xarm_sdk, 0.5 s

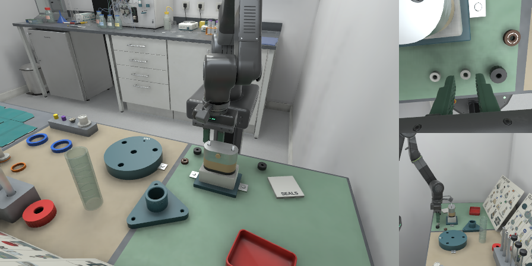R 422 64 889, 0 0 -100, 0 -100 0, 27. Base. Camera 940 200 1279, -80 -27 -54, -34 94 2
arm.set_servo_cartesian([422.4, 64.2, 889.3, 179.7, 0.1, 0.2])
arm.set_gripper_position(208)
base.move(0.0, 0.0, 0.0)

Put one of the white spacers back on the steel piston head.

arm.set_servo_cartesian([421.7, 63.9, 868.7, 179.7, 0.1, 0.2])
